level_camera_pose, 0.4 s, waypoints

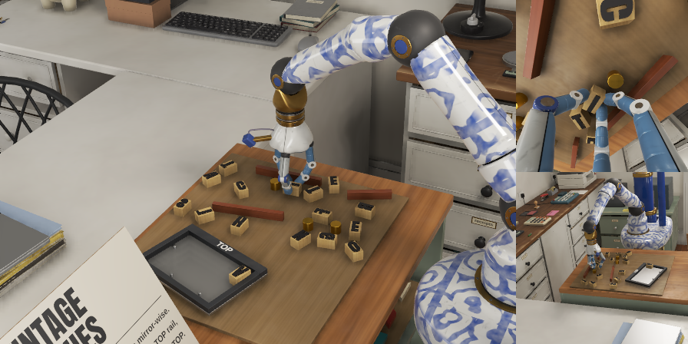R 31 953 1443, 1 100 0, 35 0 93, 19, tips 0 -29 147, 11 4 146, -9 5 147. Base. Camera 988, -2 54 84, 100 5 0
R508738611501600500535500593019t500500500i500500500m500500500 B500500500

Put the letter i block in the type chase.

R506730608501600500531500595004t500506498i499496499m500497499
